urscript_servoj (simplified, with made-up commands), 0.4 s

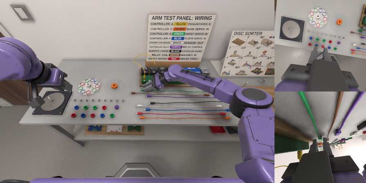R joints 85 32 74 69 -19 -57 115, 605 -53 27, 2 76 -65, -100 3 0, 21. L joints 170 76 35 132 -49 -101 80, 422 291 245, 37 0 -93, 0 -100 0, 21. Torso joints 685. Head 0 52. Camera 126 0 594, 62 0 -78, 0 -100 0
right: servoj([1.4876, 0.5624, 1.2839, 1.2001, -0.3315, -0.9956, 2.0061])
right: rq_move(199)
left: servoj([2.9591, 1.3301, 0.6082, 2.3074, -0.8601, -1.7551, 1.3970])
left: rq_move(198)
set_torso([0.685])
set_head([-0.0006, 0.9017])

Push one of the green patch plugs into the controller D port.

right: servoj([1.4727, 0.5552, 1.2815, 1.1884, -0.3314, -0.9855, 1.9876])
